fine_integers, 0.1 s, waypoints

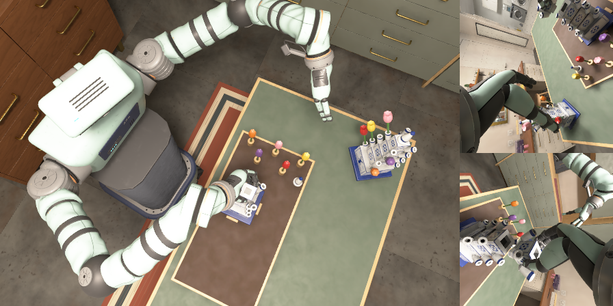R 549 23 272, 47 5 -88, -11 99 0, 29, tips 13 17 104, 18 59 106, 3 59 105. L 604 322 314, 38 22 -90, -50 86 0, 81, tips 13 10 103, 18 -89 104, 3 -90 105. Base. Camera 590 -129 1102, -15 25 -96, 86 52 0
54925,2259,27198,-1524,26495,357,2906,1283,1731,10441,1755,5876,10560,325,5918,10530,60394,32211,31409,-7019,25994,1617,8060,1279,1030,10333,1781,-8901,10427,343,-8951,10525,0,0,0

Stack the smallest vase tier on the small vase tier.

53234,2957,25971,-1670,26532,438,1448,1376,3233,10054,1711,4804,10310,344,5369,10376,60401,32200,31410,-6956,25938,1670,8060,1270,1025,10334,1784,-8896,10429,340,-8945,10527,-10,10,-2
